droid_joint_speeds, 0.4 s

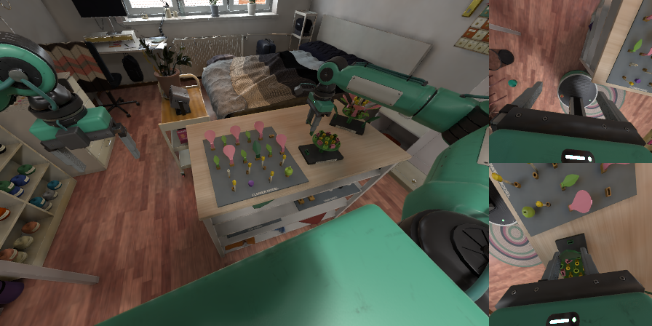R joints 91 74 -88 98 91 -92 -51, 558 -486 1030, 1 0 -100, 97 -25 0, 39. L joints 103 46 -84 115 -75 100 -109, 502 192 1143, 0 0 -100, 0 -100 0, 110. Torso joints 655. Base. Camera 136 -20 1444, 60 -24 -76, -36 -93 1

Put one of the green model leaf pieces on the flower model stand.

[-0.03, 0.05, 0.00, 0.05, -0.02, 0.03, -0.13, 0.73, 0.00, 0.00, 0.00, 0.00, 0.00, 0.00, 0.00, 0.00, 0.000, 0.000, 0.000, 0.000]
